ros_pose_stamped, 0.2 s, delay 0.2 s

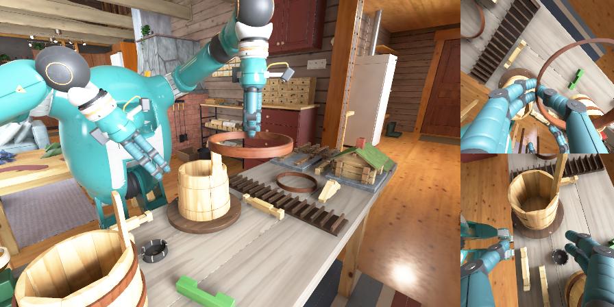R 426 -78 192, 0 53 -85, 99 -9 -6, 90, tips 0 -54 146, 12 52 147, -12 53 147. L 588 89 265, 0 -1 -100, 62 -78 1, 0, tips 0 6 145, 12 -7 146, -12 -7 146. Base. Camera 888 -268 364, -68 66 -31, 70 72 -1
right_pose: {position: {x: 0.4263, y: -0.0783, z: 0.1916}, orientation: {x: -0.715, y: -0.642, z: -0.184, w: 0.206}}
right_gripper: {position: 0.0899}
right_thumb: {thumb_x: 0.0000, thumb_y: -0.0542, thumb_z: 0.1459}
right_index: {index_x: 0.0115, index_y: 0.0525, index_z: 0.1470}
right_middle: {middle_x: -0.0115, middle_y: 0.0532, middle_z: 0.1466}
left_pose: {position: {x: 0.5881, y: 0.0888, z: 0.2653}, orientation: {x: 0.944, y: 0.329, z: 0.000, w: 0.005}}
left_gripper: {position: 0.0000}
left_thumb: {thumb_x: 0.0000, thumb_y: 0.0061, thumb_z: 0.1445}
left_index: {index_x: 0.0115, index_y: -0.0072, index_z: 0.1461}
left_middle: {middle_x: -0.0115, middle_y: -0.0073, middle_z: 0.1460}
base: {forward: 0.0000, left: 0.0000, turn_left: 0.000}

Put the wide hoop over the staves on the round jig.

right_pose: {position: {x: 0.4263, y: -0.0782, z: 0.1916}, orientation: {x: -0.715, y: -0.642, z: -0.184, w: 0.206}}
right_gripper: {position: 0.0898}
right_thumb: {thumb_x: 0.0000, thumb_y: -0.0544, thumb_z: 0.1459}
right_index: {index_x: 0.0115, index_y: 0.0529, index_z: 0.1470}
right_middle: {middle_x: -0.0115, middle_y: 0.0529, middle_z: 0.1467}
left_pose: {position: {x: 0.5592, y: 0.1046, z: 0.2643}, orientation: {x: 0.968, y: 0.252, z: 0.001, w: 0.004}}
left_thumb: {thumb_x: 0.0000, thumb_y: -0.0209, thumb_z: 0.1265}
left_index: {index_x: 0.0115, index_y: 0.0154, index_z: 0.1337}
left_middle: {middle_x: -0.0115, middle_y: 0.0152, middle_z: 0.1335}
base: {forward: -0.0001, left: 0.0002, turn_left: 0.000}
